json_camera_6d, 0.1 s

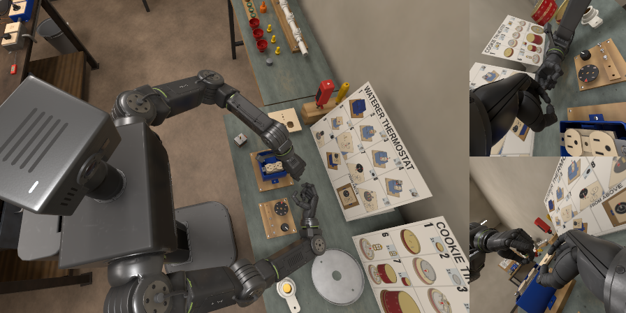R 229 112 867, -64 -73 24, 77 -63 14, 13, tips 14 22 90, 14 58 92, 6 37 62, -8 34 56, -18 33 50. L 207 66 875, 15 32 94, -67 -67 33, 0, tips 15 -27 90, 16 -45 92, 5 -36 57, -8 -34 51, -17 -33 47. Base. Camera 953, -6 -40 -92
{"right": {"position": [0.229, 0.112, 0.867], "rotation": [-0.053, -0.276, -0.960, 0.766, -0.627, 0.138], "gripper": 0.013, "thumb": [0.014, 0.022, 0.090], "index": [0.014, 0.058, 0.092], "middle": [0.006, 0.037, 0.062], "ring": [-0.008, 0.034, 0.056], "little": [-0.018, 0.033, 0.050]}, "left": {"position": [0.207, 0.066, 0.875], "rotation": [-0.732, 0.671, -0.116, -0.665, -0.668, 0.334], "gripper": 0.000, "thumb": [0.015, -0.027, 0.090], "index": [0.016, -0.045, 0.092], "middle": [0.005, -0.036, 0.057], "ring": [-0.008, -0.034, 0.051], "little": [-0.017, -0.033, 0.047]}, "base": [0.000, 0.000, 0.000]}

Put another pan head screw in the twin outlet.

{"right": {"position": [0.241, 0.123, 0.855], "rotation": [-0.054, -0.277, -0.959, 0.766, -0.628, 0.138], "gripper": 0.013, "thumb": [0.014, 0.022, 0.090], "index": [0.014, 0.058, 0.092], "middle": [0.006, 0.037, 0.061], "ring": [-0.008, 0.034, 0.055], "little": [-0.018, 0.032, 0.050]}, "left": {"position": [0.198, 0.035, 0.889], "rotation": [-0.732, 0.671, -0.116, -0.665, -0.668, 0.333], "gripper": 0.000, "thumb": [0.015, -0.030, 0.089], "index": [0.016, -0.043, 0.090], "middle": [0.005, -0.036, 0.056], "ring": [-0.008, -0.034, 0.050], "little": [-0.017, -0.033, 0.047]}, "base": [0.000, 0.000, 0.000]}
